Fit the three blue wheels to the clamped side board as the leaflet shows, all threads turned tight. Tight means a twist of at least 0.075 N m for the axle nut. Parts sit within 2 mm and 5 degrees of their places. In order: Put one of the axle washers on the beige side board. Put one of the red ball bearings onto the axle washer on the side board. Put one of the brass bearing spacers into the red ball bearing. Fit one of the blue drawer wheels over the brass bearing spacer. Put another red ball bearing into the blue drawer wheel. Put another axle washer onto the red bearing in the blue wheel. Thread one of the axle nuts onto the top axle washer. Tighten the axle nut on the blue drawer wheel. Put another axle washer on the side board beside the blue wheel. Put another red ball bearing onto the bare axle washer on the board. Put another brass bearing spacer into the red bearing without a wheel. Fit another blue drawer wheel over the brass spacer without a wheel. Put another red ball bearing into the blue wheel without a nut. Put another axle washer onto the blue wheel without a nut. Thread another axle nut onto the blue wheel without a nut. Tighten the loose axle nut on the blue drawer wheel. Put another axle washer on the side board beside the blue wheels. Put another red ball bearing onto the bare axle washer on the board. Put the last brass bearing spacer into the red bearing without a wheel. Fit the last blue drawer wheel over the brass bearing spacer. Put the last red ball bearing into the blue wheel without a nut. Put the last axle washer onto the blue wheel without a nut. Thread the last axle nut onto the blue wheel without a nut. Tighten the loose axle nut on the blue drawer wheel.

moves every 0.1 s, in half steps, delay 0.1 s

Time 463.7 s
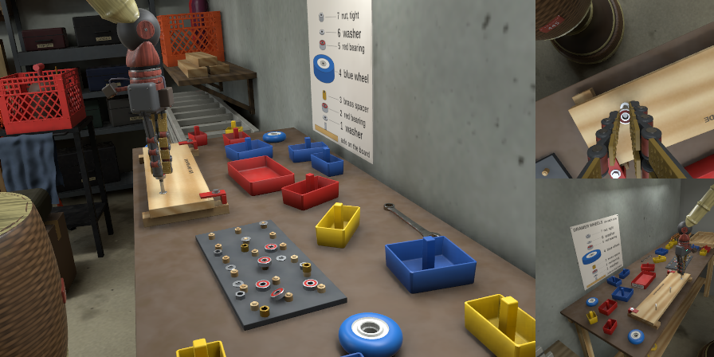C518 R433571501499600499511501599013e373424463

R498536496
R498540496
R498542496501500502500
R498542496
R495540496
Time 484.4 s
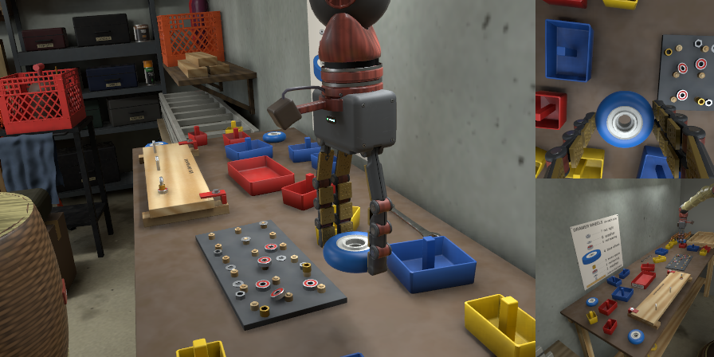C518 R515562384499600501459499591073e424452418

R434484591
R435494589
R434496587
R435496589
R434496591
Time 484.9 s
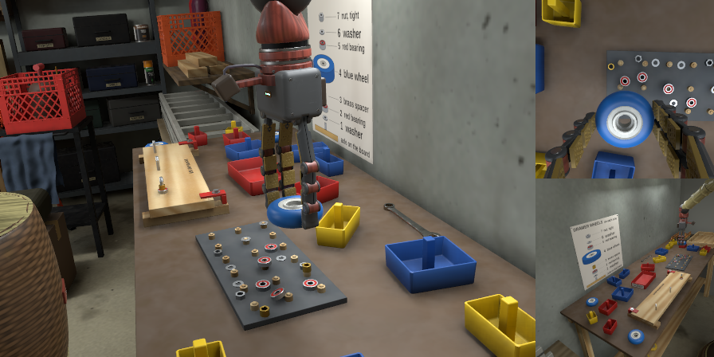C518 R499559407499600500459500591073e410438430

R434496591500500500500
R433496590
R433496590
R435496589
R435496589
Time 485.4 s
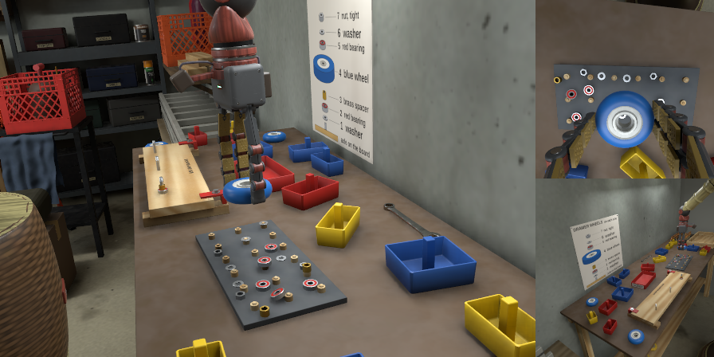C518 R481559431500600499459500591073e396430441

R435496589
R433496590
R436496590
R435496589
R435498589
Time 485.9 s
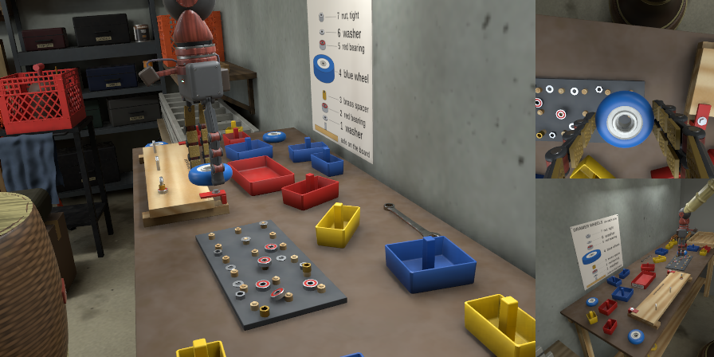C518 R465559455500600499459501591073e382425450

R435498589
R436496588
R436496588
R436500588
R436506588
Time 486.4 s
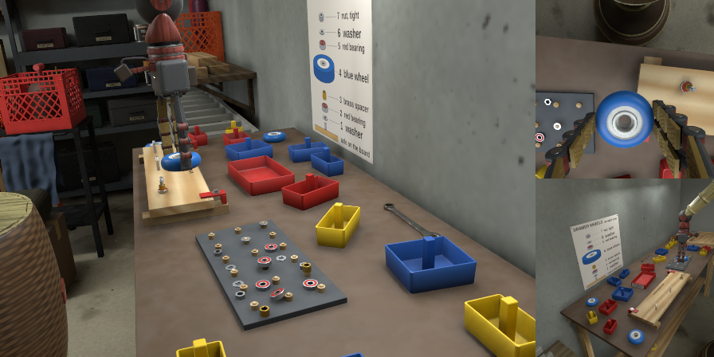C518 R448559479500600499459501591073e371422455

R440512586
R448526572
R461536553e521508530
R478538530e528508526
R492530511
